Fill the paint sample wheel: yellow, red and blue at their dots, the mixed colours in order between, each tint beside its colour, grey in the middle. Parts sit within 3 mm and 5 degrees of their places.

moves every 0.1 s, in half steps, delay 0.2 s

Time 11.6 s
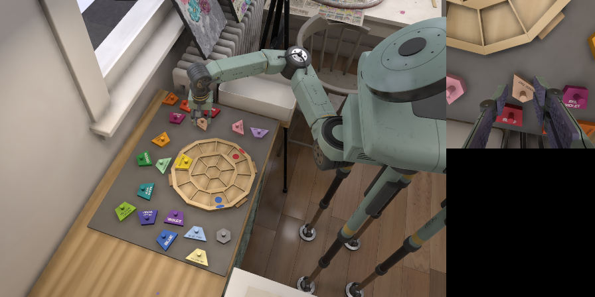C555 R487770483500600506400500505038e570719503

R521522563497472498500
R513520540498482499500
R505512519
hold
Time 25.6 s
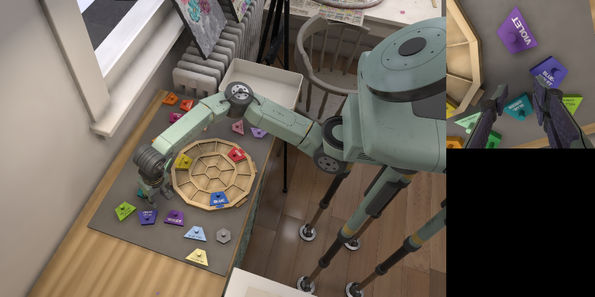C555 R442770394494599508429501429037e513717449

R401516486504498509500
R429518491504498509500
R456516495503498506500
R476510497
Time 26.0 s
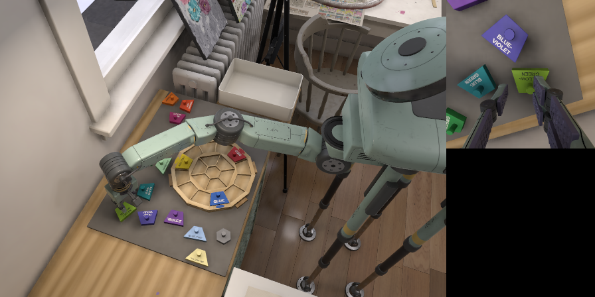C555 R421772391490599510431501428037e507722427

hold
hold
hold
hold
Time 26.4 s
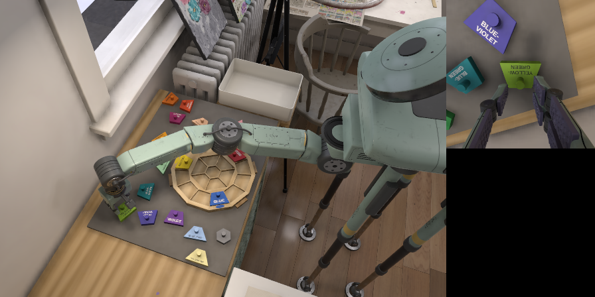C555 R418774391489599511431500427037e506723423

hold
R500520500500500500462
R500536500
R500532500
R500512500
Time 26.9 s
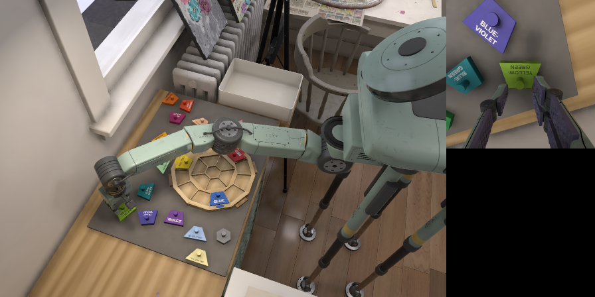C555 R418775391489599511431500427036e506723423

R500502500
hold
hold
R500498500
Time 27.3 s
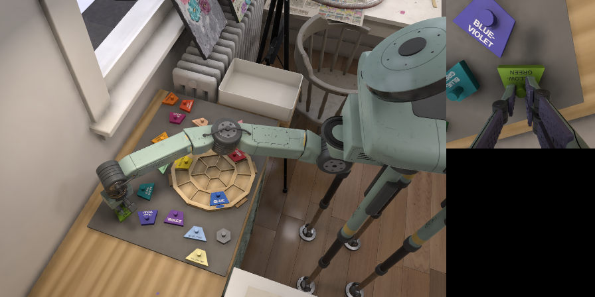C555 R418779391489599511431500427013e506725424

R500488500
R502474501500502500500
R507458504500508500500
R514448511500518500500
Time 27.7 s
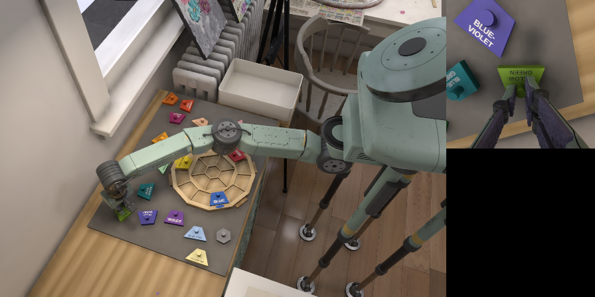C555 R418778391489599511431500428012e506724424

R533454522500540500500
R552466533500564500500
R569480545499584497500
R575490549499592497500
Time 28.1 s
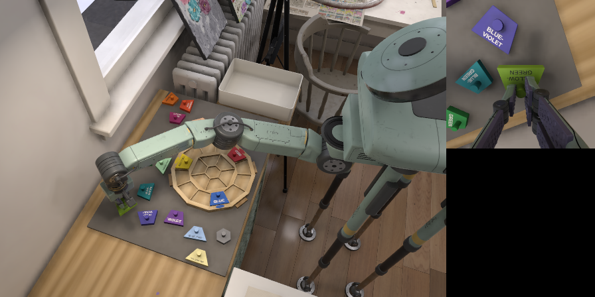C555 R424768394491599513417499445012e508718432

R579498551499598497500
R582500550499598497500
R582500550498598499500
R581500552498600499500
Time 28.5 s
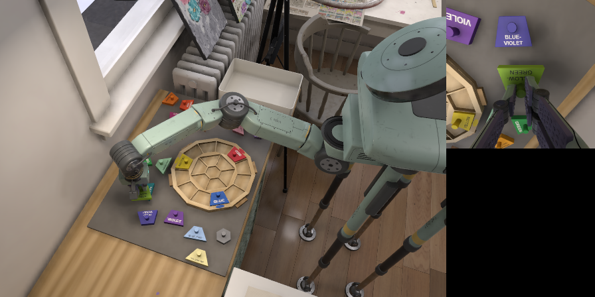C555 R438766403499599516400499501012e512715445

R579500551496600500500
R578500548495598501500
R573502545495590501500
R559506537494574503500
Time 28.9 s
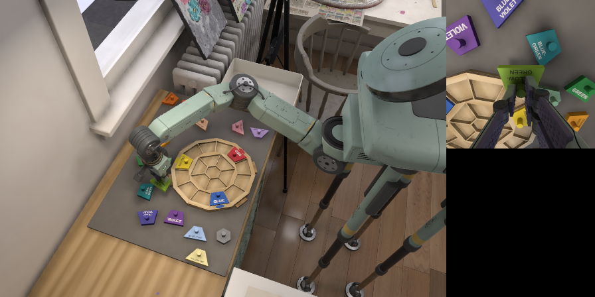C555 R457766415509599510433499575012e524711467

R543518525495556504500
R526526515498534503500
R512528507499518502500
R505522503499508502500
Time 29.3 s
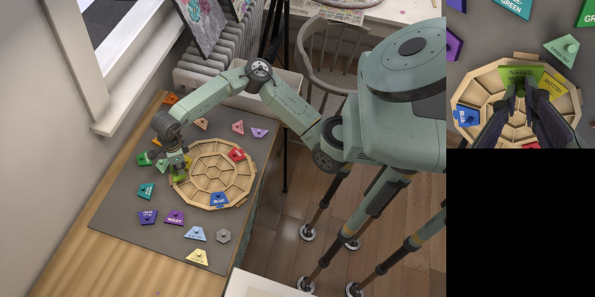C555 R468767422508600502474500596012e533710477

hold
R500502500
R500500500
hold
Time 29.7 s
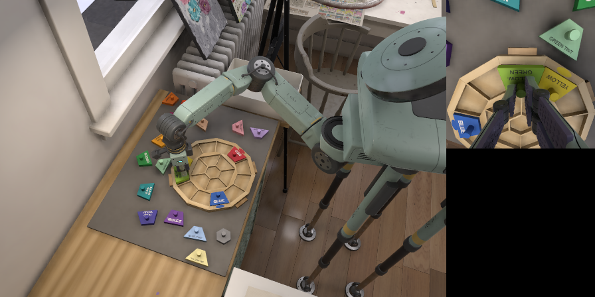C555 R470772423507600501482500598012e535711480

R500502500
R502508501500502500500
R503514502500504500500
R503510502
R503506502501502498500
R500510500503500490500
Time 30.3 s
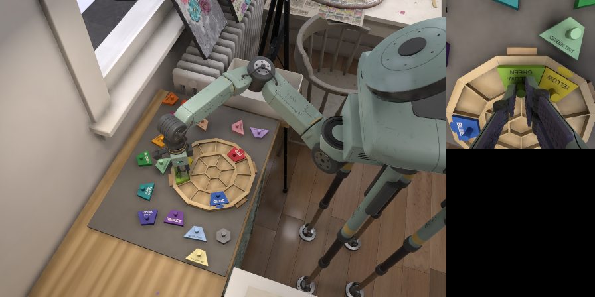C555 R470774423507600501483500599012e535712480

R496514500503500483500
R494512499504500486500
R498504499
hold
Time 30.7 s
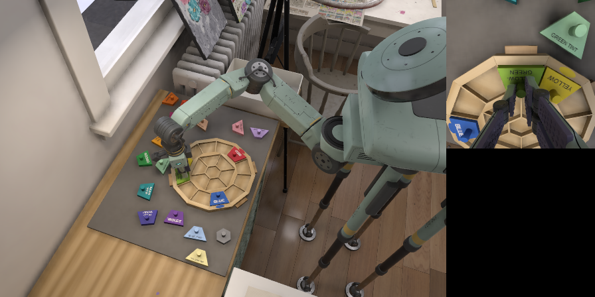C555 R470776423514599502484500599012e532713478

hold
R500500500500500500525
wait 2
R500496500
R500488500
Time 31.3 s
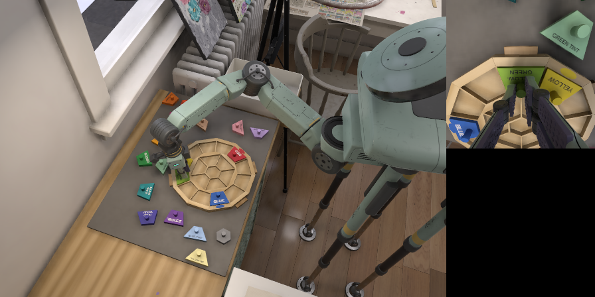C555 R470776423516599503484500599012e531713477

R498480499
R492474498499498502500
R481474493499492502500
R456482484499484506500
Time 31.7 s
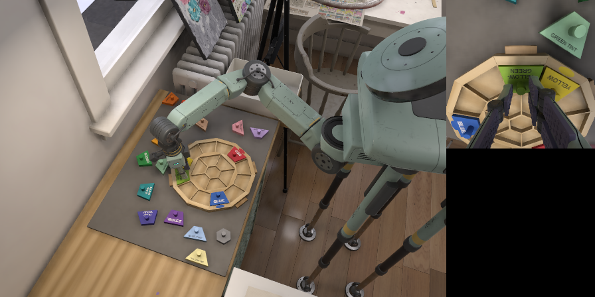C555 R470773423516599503484500599032e531712476

R428490472497474510500
R402498461496466511500
R388502457496460514500
R398512461495462513500
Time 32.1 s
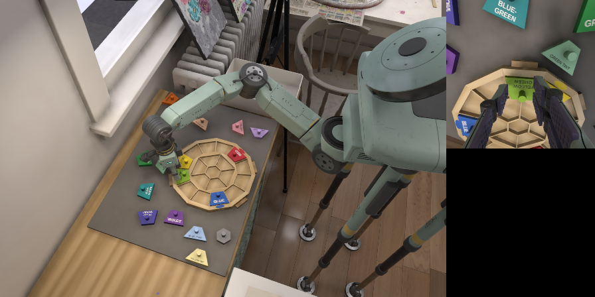C555 R458769418511599503469501595037e523713467

R413520467495468513500
R437524477497478510500
R461522487499486506500
R481512493499492506500
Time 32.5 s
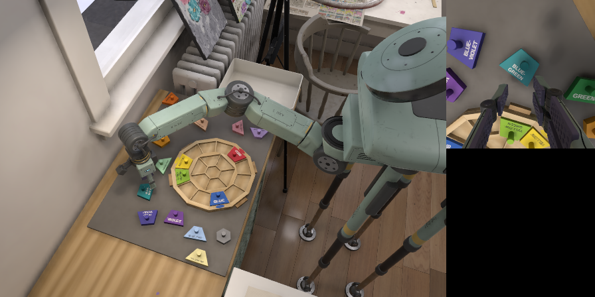C555 R437772411502600501446501584037e514719453

hold
hold
R500500500
R498504499500500500462
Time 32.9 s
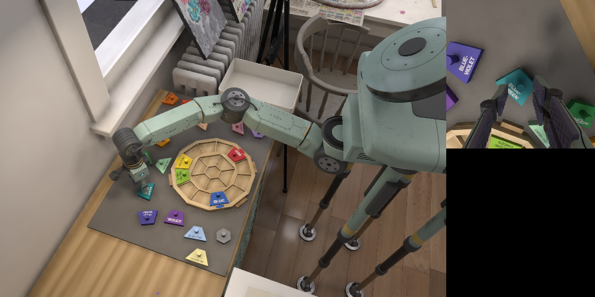C555 R434774410500600500442500581037e514720452

R500520500
R500534500
R500528500
R500512500
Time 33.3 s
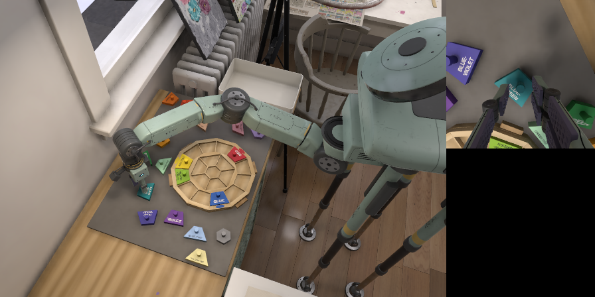C555 R434776409500600500442500581030e513720452

hold
hold
hold
hold
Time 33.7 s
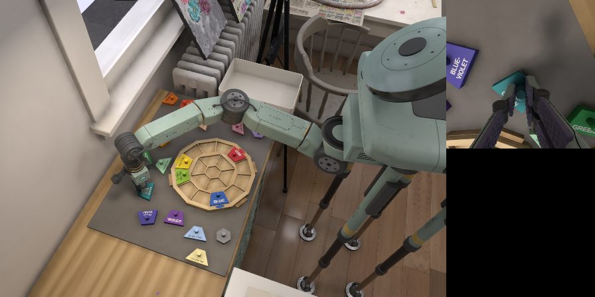C555 R434780409500600500442500581013e513722453

R499488502
R502474501
R508454498500508500500
R520446498500520500500
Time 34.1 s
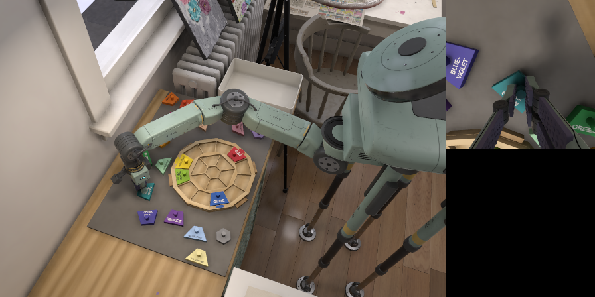C555 R434778410500600500442500581012e513721453

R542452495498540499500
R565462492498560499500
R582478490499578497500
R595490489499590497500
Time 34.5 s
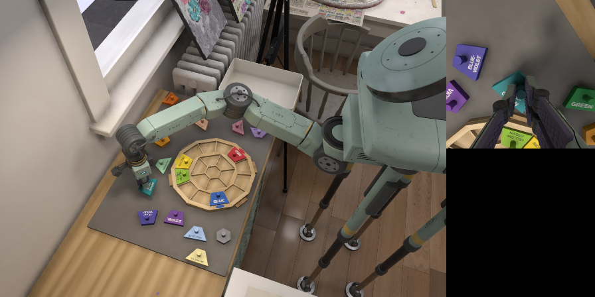C555 R439769409499600500456500590012e516716456

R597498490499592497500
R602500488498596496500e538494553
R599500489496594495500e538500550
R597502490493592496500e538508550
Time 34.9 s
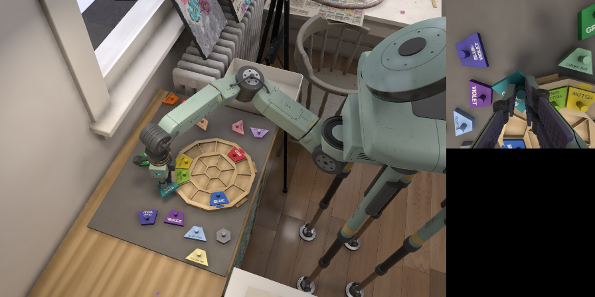C555 R461766406499600500526500596012e528708470

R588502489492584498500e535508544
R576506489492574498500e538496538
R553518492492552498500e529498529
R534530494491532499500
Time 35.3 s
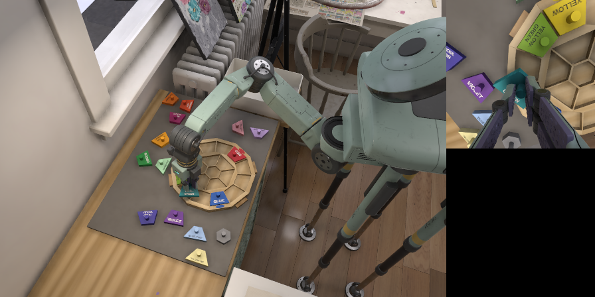C555 R478766404498600497575503566014e534708478

R516532496494516499500
R505524499497506501500
R503512499
hold
